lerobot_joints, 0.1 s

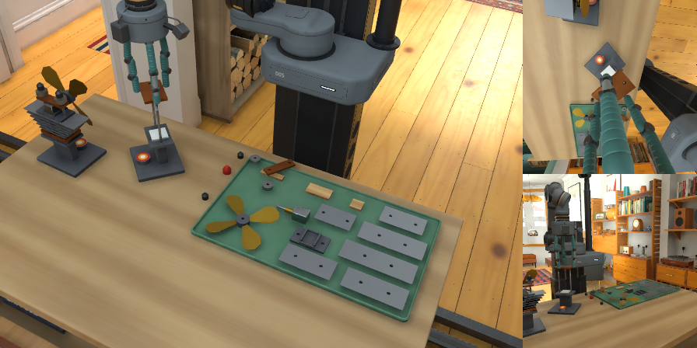R joints 86 -75 20 95 -22 78 10, 420 -221 223, -1 1 -100, -68 -73 0, 62. Torso joints 787. Base. Camera 1233 449 899, -67 -32 -67, -45 89 3
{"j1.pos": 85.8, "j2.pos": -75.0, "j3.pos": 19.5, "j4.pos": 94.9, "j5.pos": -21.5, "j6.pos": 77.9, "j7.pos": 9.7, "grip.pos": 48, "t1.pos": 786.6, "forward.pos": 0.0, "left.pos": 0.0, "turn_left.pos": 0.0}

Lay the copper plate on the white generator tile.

{"j1.pos": 86.5, "j2.pos": -75.7, "j3.pos": 20.7, "j4.pos": 96.4, "j5.pos": -20.4, "j6.pos": 74.5, "j7.pos": 11.0, "grip.pos": 44, "t1.pos": 786.7, "forward.pos": 0.0, "left.pos": 0.0, "turn_left.pos": 0.0}
